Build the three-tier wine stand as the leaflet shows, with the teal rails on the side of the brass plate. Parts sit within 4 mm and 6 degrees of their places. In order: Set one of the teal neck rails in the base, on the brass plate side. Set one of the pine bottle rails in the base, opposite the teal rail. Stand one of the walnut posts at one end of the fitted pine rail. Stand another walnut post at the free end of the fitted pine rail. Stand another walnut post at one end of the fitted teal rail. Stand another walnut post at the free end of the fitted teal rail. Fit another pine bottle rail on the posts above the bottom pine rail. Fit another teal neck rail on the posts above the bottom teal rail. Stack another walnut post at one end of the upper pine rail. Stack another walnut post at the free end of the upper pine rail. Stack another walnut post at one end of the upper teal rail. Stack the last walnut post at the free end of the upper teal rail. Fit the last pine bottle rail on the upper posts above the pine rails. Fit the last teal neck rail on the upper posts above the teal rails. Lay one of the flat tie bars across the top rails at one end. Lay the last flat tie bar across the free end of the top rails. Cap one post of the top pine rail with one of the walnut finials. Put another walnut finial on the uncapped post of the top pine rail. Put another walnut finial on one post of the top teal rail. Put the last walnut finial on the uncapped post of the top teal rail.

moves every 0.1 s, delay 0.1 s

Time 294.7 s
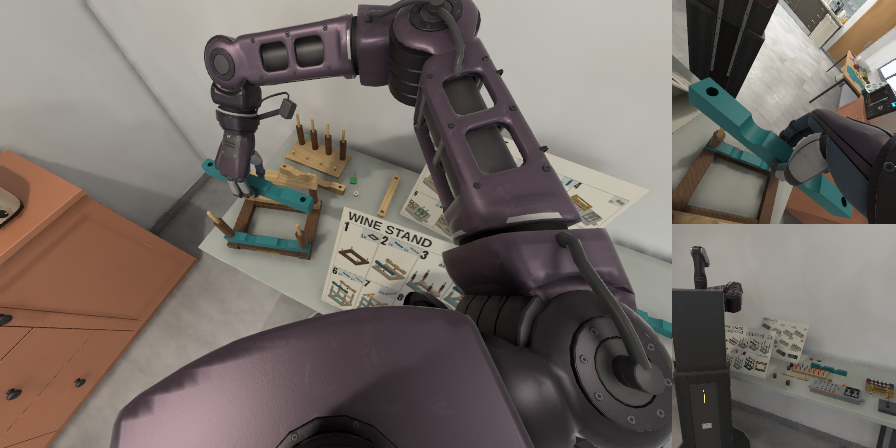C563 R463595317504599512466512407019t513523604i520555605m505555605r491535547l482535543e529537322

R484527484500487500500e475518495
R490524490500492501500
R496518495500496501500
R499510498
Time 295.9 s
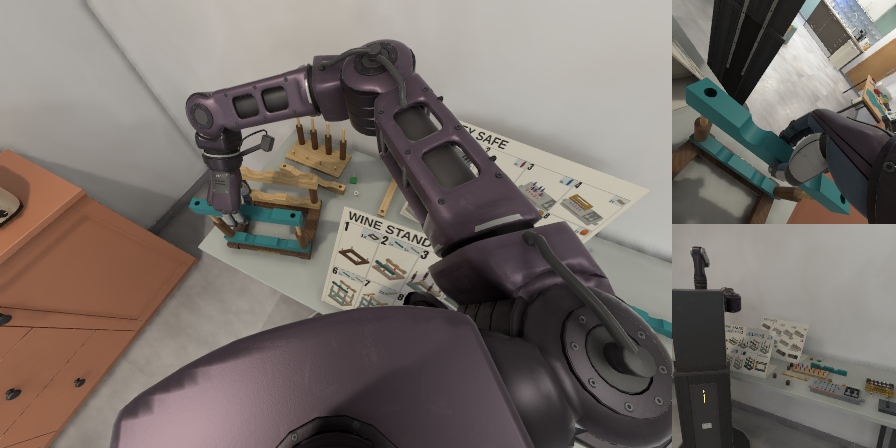C563 R455608311501599512485512402019t512523604i520555605m505556605r491536547l482535543e518546320

R500507498
R500506499
R500506499
R500505499
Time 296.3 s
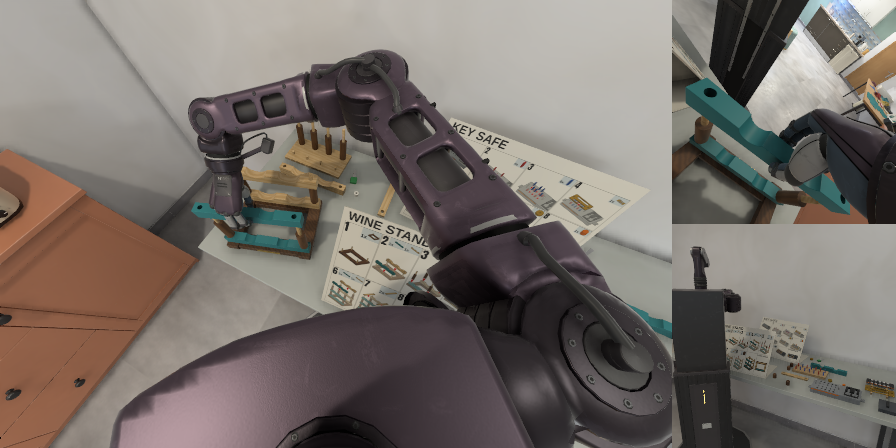C563 R456611310503600509486509401019t512523604i520555605m505556605r491536547l482535543e517549320

R500505499
R500506500
R500506500
hold
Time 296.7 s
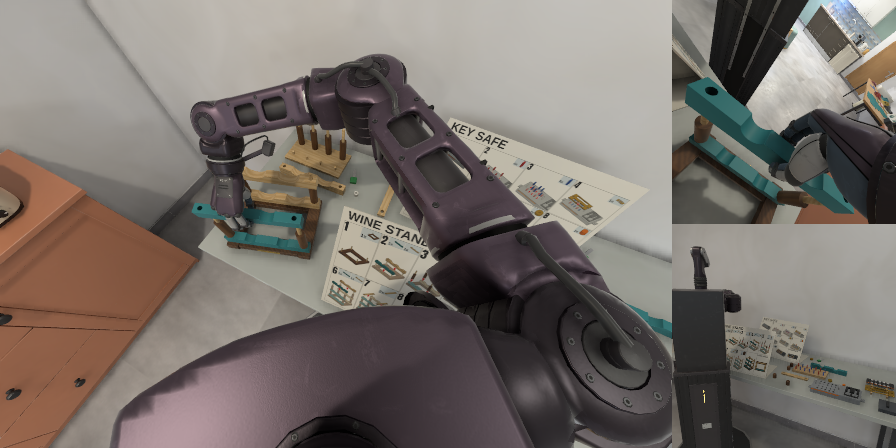C563 R455612311503600509486509401019t512523604i520555605m505555605r491536547l482535543e517550320

Rt502514496
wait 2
R500500500
R500497500
R500494500
R500493499
